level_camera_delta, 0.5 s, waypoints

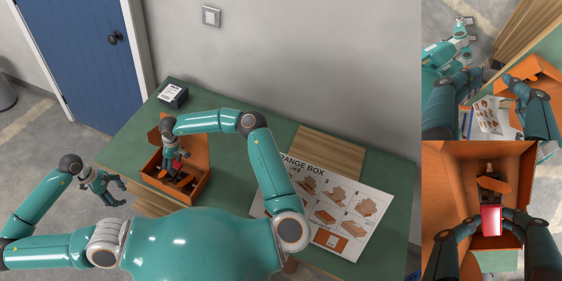R -136 1046 697, 1 100 0, -50 0 -87, 32, tips 0 -25 145, 12 24 146, -12 24 146. L -323 1030 548, 50 87 1, 1 -2 100, 36, tips 0 27 146, 12 -26 146, -12 -26 146. Base. Camera 1161, 1 79 62, 100 -1 0

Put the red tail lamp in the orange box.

R500558502500499499485t500516494i500487496m500487496 L501501499500500500499t500500500i500500500m500500500 B500500500
